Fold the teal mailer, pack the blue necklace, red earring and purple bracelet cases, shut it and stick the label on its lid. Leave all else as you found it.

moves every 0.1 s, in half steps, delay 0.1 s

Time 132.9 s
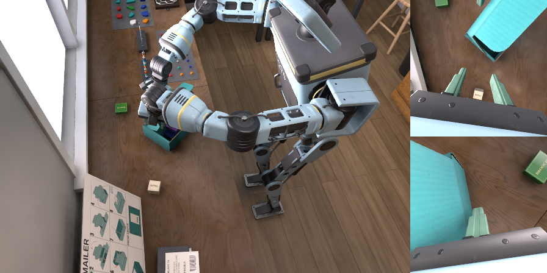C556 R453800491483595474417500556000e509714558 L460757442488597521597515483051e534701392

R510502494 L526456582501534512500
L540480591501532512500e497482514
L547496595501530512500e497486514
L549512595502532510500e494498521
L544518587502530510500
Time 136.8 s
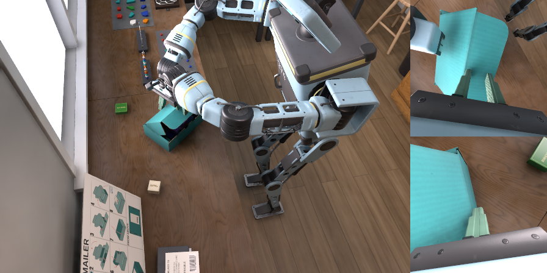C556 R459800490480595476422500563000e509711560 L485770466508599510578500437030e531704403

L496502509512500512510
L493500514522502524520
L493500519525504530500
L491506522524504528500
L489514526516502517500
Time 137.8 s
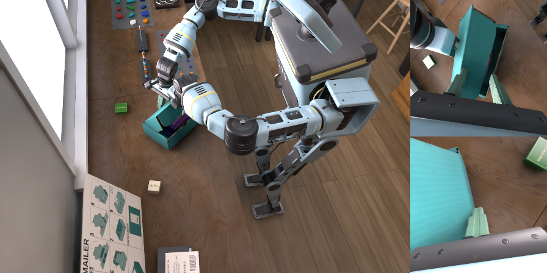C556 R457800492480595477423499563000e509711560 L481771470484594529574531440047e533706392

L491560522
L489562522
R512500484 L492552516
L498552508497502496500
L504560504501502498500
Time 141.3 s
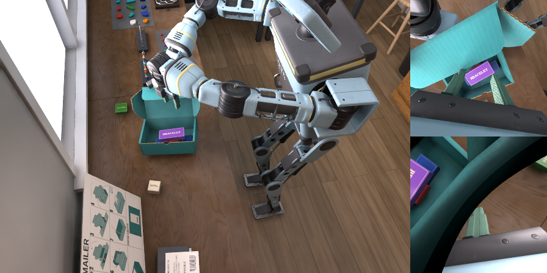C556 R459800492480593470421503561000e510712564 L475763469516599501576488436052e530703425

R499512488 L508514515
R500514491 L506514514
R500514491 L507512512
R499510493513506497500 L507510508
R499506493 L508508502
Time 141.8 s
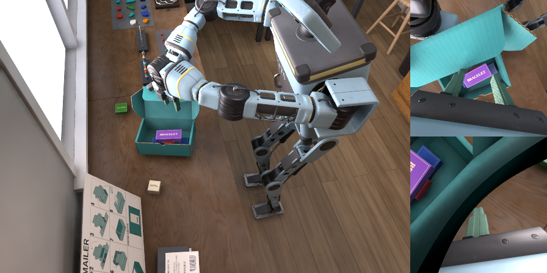C556 R459803491480594471421502561000e510714563 L476766468516599501576488436053e529705424

R498504495 L506506496
R498504495 L505502494
L505498489
L503496484
L503494481e499490479
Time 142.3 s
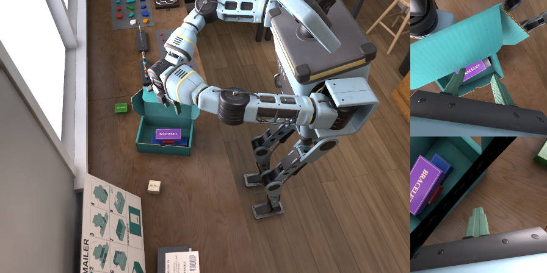C556 R459804490481595474421501562000e509714560 L476767465516599503575489435054e529705419

L503492477e500488478
L500490473e501490476
L500488473
L500488473
L499482466
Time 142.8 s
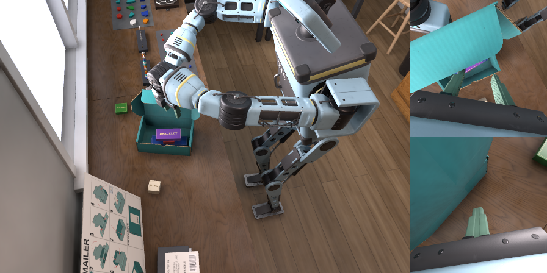C556 R459804490481595476422500563000e509714559 L476764459517599503575489434054e529703413

L500478460
L500472451
L500464442
L499456435e511472454
L500454433e512468457
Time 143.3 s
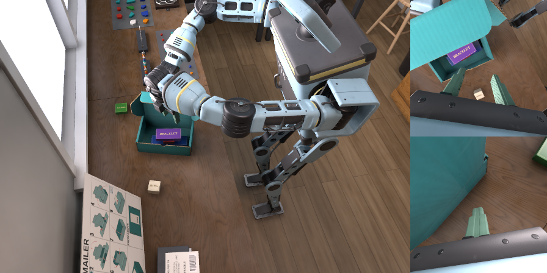C556 R459804490481595476422500563000e509714559 L476756446517599503575490434054e531699403

L500468455
hold
hold
hold
R509470531496502503500e508470542 L497520501501514503476
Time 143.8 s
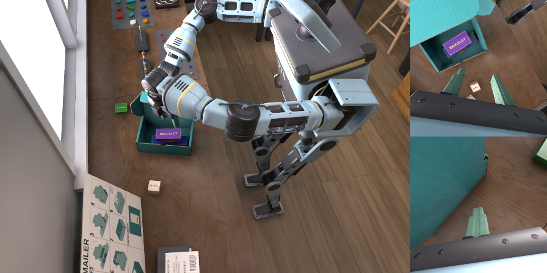C556 R459804490481595476422500563000e509714559 L476751438517599503574490434054e533695397

R519438561490506506500e521448584 L496540503502530505500
R522424573488506507500 L497548505502536505500
R520424568488506505500 L496546507502536505500
R519422565490506506500 L496552504501536507500
R517418560490504506532 L496548503501536507500
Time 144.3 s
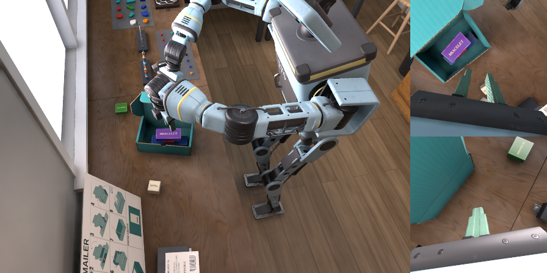C556 R463787506474591469425501566000e516703578 L475762439513599501554494416030e532699397

R523414554488504505500e555466578 L496548503501536507500
R527412545488506505500e556468568 L496546504501536507500
R534410530490506506500e557474561 L496548504502536505500
R538414514490506506500e549482549 L495544506504536506500
R527450504e529492528 L497548505504536506500
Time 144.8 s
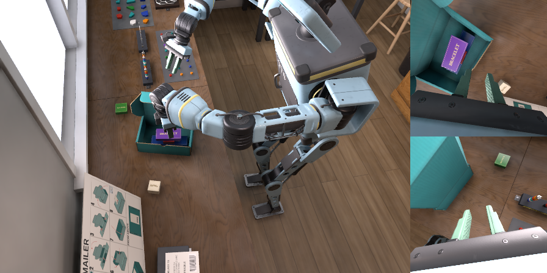C556 R471763518466586461429503570032e531695599 L474775440506600499523498403030e532706397

R508482502e508496506 L496546504501534507500
L494550504501532507500
L496556504502530505496
L499566502501518503500
L499570502501506503500e499534515
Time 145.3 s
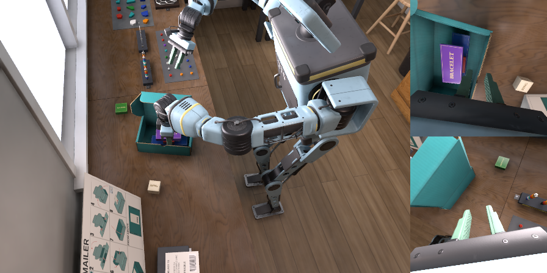C556 R473758518465585461429504571032e535694603 L473789441500600500493500400026e532714397

L500568500e499532515
L499554502
L500532500
L500508500
hold
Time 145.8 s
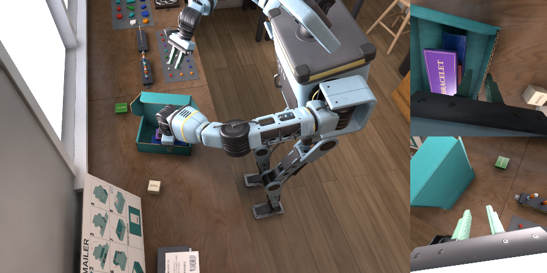C556 R473758518465585461429504571032e535694603 L473803442500600500492500400026e532722400

L502500501500500500474
L500500500
hold
hold
hold
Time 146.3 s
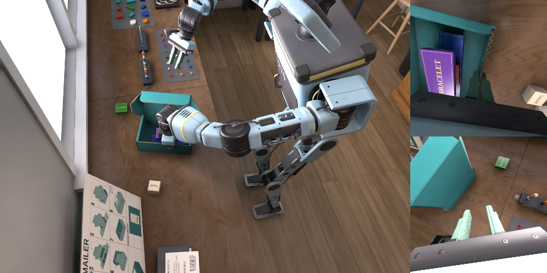C556 R473758518465585461429504571032e535694603 L473803441500600500492500400003e532722400

hold
hold
hold
L501500503
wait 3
L508500502500492500500
L516500503500484500500
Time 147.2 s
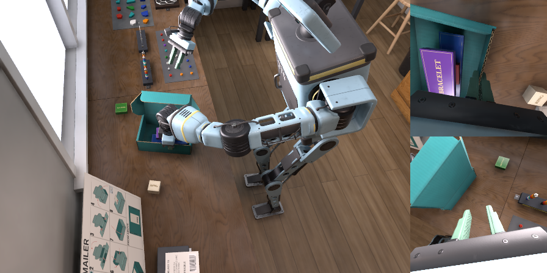C556 R473758518465585461429504571032e535694603 L473803442500600500492500400003e532722400

L525500503500474500500
L530500506500468500500
L531500509500466500500
L530500511501466498500
L530500511503466499500e502490487
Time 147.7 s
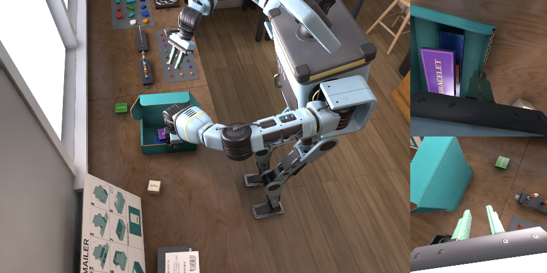C556 R473758518465585461429504571032e535694603 L480803443499600499516500401003e533721396

L530500512502466501500
L528500516500464500500
L528500516500466500500
L525500517500466500500
L525500517502466501500
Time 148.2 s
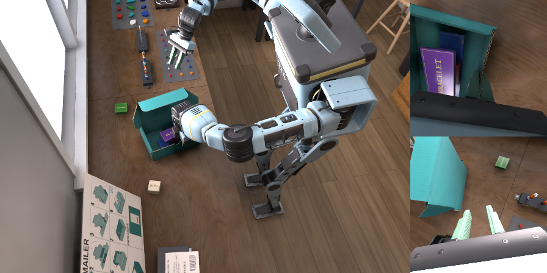C556 R473758518465585461429504571032e535694603 L487803447500600500547500412003e534719393

L524500519502466501500
L523500520500466500500e498494504
L521500521500466500500e496494507
L521498521502466501500
L519498520502466501500
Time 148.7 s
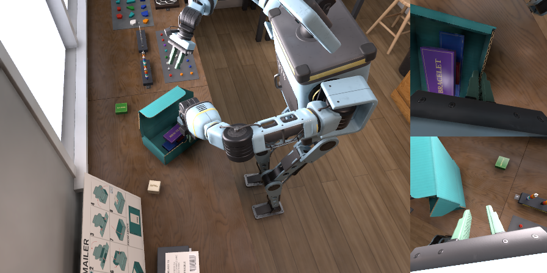C556 R473758518465585461429504571032e535694603 L494803452500600499572500431003e534718393

L516498521500466500500
L514500522500466500500
L513500524500466500500
L513500524500466500500
L513500524502466501500e496498513
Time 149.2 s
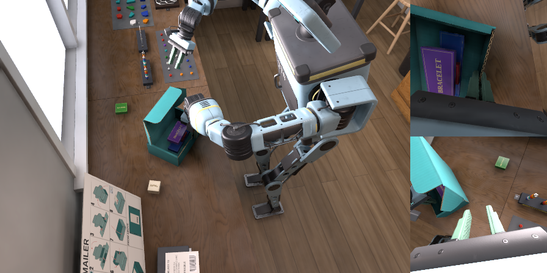C556 R473758518465585461429504571032e535694603 L498803458500600500591500458003e533720396

L510500521502466501500
L509498522500466500500
L506498523500466500500
L505500522500466500500
L503500521500464500500
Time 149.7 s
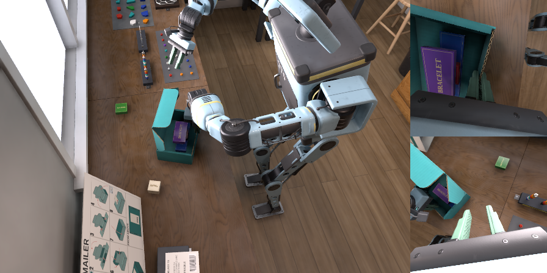C556 R473758518465585461429504571032e535694603 L501803464500600500599500489003e532720400

L503500521502464501500
L500500518502472501500e497498514
L500498513500482500500
hold
L500500500
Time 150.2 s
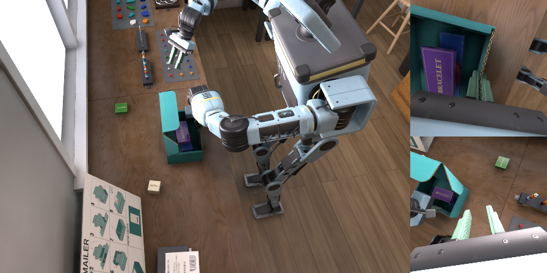C556 R473758518465585461429504571032e535694603 L501803469500600500599500516003e531721404

L501500498500500500500
hold
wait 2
L500498500500500500523
hold
hold
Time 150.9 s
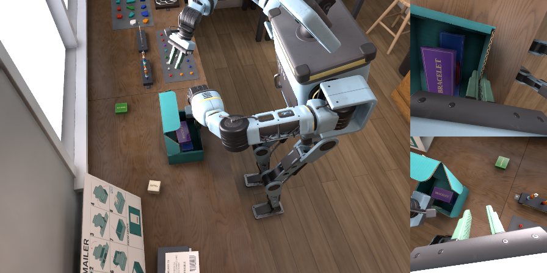C556 R473758518465585461429504571032e535694603 L501803469500600500599500517011e532721404

hold
L499476497
L502434492
L504418478505492503500
L511436459510480507500
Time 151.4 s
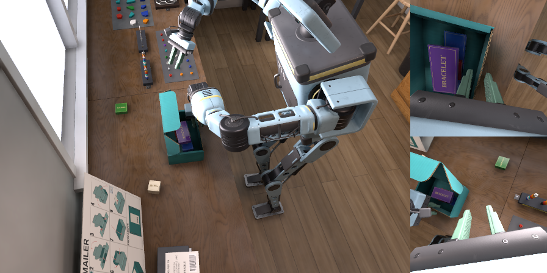C556 R473758518465585461429504571032e535694603 L501796468500600500599500517026e531717402

L514458440515472510500e527470409
R501500498 L517468430517468511500
L517470426517468511500
L518472427518468509500
L517470426517468511500
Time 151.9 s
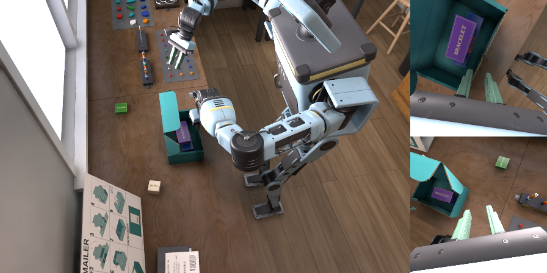C556 R473758518465585461429504571032e535694603 L505783453489599511591505541026e540710378

L515470425517468511500e568488413
R499502488 L508468430515468510500
R501506467499498502500 L498468437515468510500
R500508451 L483462445517470511506
R500510446 L468460451517470511500
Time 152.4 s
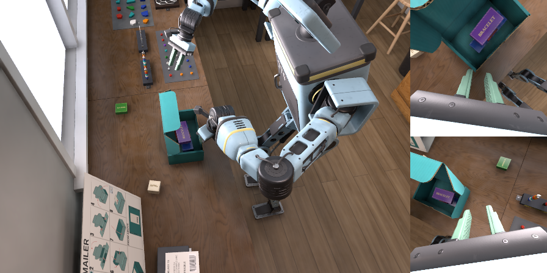C556 R473759515465585460429504570032e533694601 L508774433474594521573505568026e558708355

R499510448500498500500e467492459 L454456462517468511500
R501510449e470488461 L439452470516468512500
R501510449499498502500 L433458478514470512500
R500510446 L432474484513474509500
R500508460 L448490492511482505500
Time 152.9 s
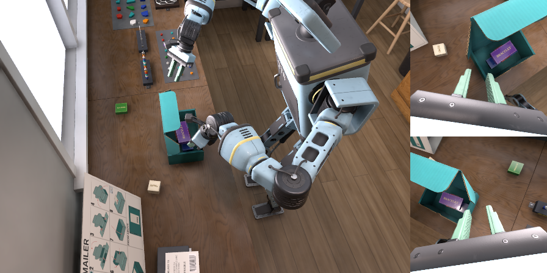C556 R473761500465584459428503569032e524692590 L494762423457587525550500586032e565706349

R500502482 L473496496504490504500
hold
R502500501
hold
R493516492500500500494 L489516504500502500494
